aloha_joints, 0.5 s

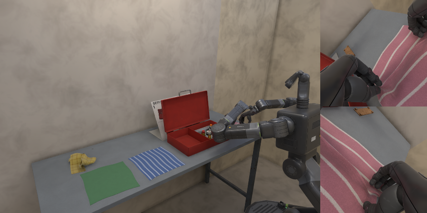R joints 86 42 -82 121 49 -78 65, 482 -98 16, 0 0 -100, 97 25 0, 36, tips 15 22 124, 21 72 125, 4 72 126, -13 73 122, -27 75 109. L joints 77 37 -64 123 50 -93 60, 468 89 60, 0 0 -100, -97 24 0, 0, tips 14 -41 125, 24 -50 126, 6 -51 125, -10 -43 56, -22 -42 51. Torso joints 206. Base. Camera -538 1387 782, 79 -50 -34, -54 -84 -1
[1.351, 0.652, -1.112, 2.152, 0.871, -1.624, 1.048, 0.00, 0.014, -0.041, 0.125, 0.024, -0.050, 0.126, 0.006, -0.051, 0.125, -0.010, -0.043, 0.056, -0.022, -0.042, 0.051, 1.503, 0.739, -1.437, 2.106, 0.861, -1.355, 1.139, 0.37, 0.015, 0.022, 0.124, 0.021, 0.072, 0.125, 0.004, 0.072, 0.126, -0.013, 0.073, 0.122, -0.027, 0.075, 0.109, 0.206, 0.000, 0.000, 0.000]

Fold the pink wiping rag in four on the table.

[1.351, 0.651, -1.112, 2.150, 0.871, -1.623, 1.046, 0.00, 0.017, -0.059, 0.118, 0.021, -0.041, 0.122, 0.005, -0.042, 0.122, -0.011, -0.043, 0.056, -0.022, -0.042, 0.051, 1.495, 0.738, -1.441, 2.104, 0.851, -1.351, 1.141, 0.37, 0.015, 0.022, 0.125, 0.021, 0.072, 0.125, 0.003, 0.073, 0.125, -0.013, 0.073, 0.122, -0.027, 0.075, 0.109, 0.206, 0.000, 0.000, 0.000]
